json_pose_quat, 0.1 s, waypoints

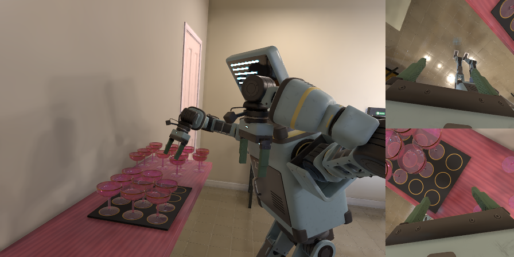R 466 -262 154, 42 15 -90, 34 -94 0, 101. L 325 317 272, 0 0 -100, 0 -100 0, 110. Base. Camera 641 947 465, -22 -96 -14, -98 21 6
{"right": {"position": [0.466, -0.262, 0.154], "rotation": [0.040, -0.959, -0.168, -0.225], "gripper": 0.101}, "left": {"position": [0.325, 0.317, 0.272], "rotation": [0.001, 1.000, 0.001, 0.000], "gripper": 0.110}, "base": [0.000, 0.000, 0.000]}

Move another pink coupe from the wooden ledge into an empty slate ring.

{"right": {"position": [0.431, -0.337, 0.150], "rotation": [0.036, -0.959, -0.167, -0.227]}, "left": {"position": [0.326, 0.318, 0.271]}}
